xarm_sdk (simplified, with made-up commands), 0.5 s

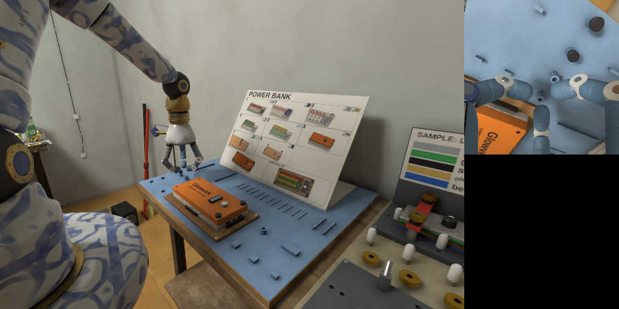R 396 278 908, 0 -1 -100, 99 17 0, 22, tips 0 -19 132, 17 10 133, -16 9 132. Base. Camera 197 -349 1184, 48 81 -33, 86 -51 -1
arm.set_servo_cartesian([395.6, 277.7, 908.2, -179.8, 0.5, 99.9])
arm.set_gripper_position(131)
arm.move_thumb(0.0, -18.9, 132.4)
arm.move_index(16.6, 9.6, 132.9)
arm.move_middle(-16.2, 9.2, 132.4)
base.move(0.0, 0.0, 0.0)

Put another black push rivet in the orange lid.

arm.set_servo_cartesian([399.3, 324.6, 900.2, -180.1, 0.0, 100.0])
arm.set_gripper_position(135)
arm.move_thumb(0.0, -19.2, 132.4)
arm.move_index(17.2, 9.8, 132.9)
arm.move_middle(-16.7, 9.4, 132.3)
base.move(0.0, 0.2, 0.0)
